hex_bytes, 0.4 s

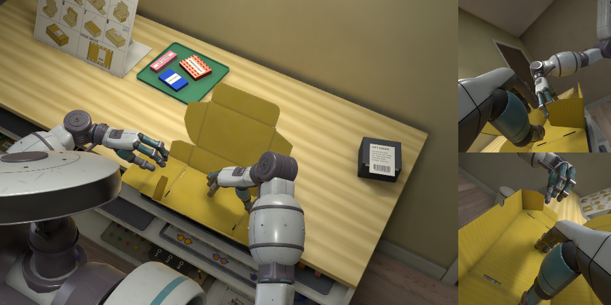R 42 1366 913, -2 100 3, -87 -3 48, 116, tips 22 -12 152, 29 123 156, 5 126 154. L -184 1297 993, 72 67 -18, -64 74 18, 36, tips 21 -29 153, 30 -86 154, 6 -86 154. Base. Camera 2206, 2 78 63, 100 -3 0

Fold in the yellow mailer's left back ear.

80080080080080080027C7F68038037FF7FE7FA8008008004738F38508A16DBA8FB1C800800800800800800800800800800800800
